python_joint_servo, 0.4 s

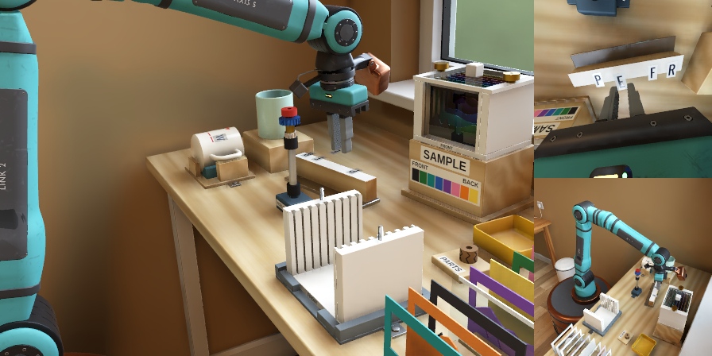R joints 20 6 105 1 66 -14, 673 -218 851, 6 0 -100, 10 99 0, 17. Base. Camera -186 -886 1214, 65 67 -36, 70 -71 -7
arm.servo_j([0.347, 0.098, 1.831, 0.019, 1.147, -0.252])
arm.gripper.move(0.017)
base.move(0.000, 0.000, 0.000)

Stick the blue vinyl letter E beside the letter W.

arm.servo_j([0.282, 0.044, 1.826, 0.068, 1.280, -0.830])
arm.gripper.move(0.013)
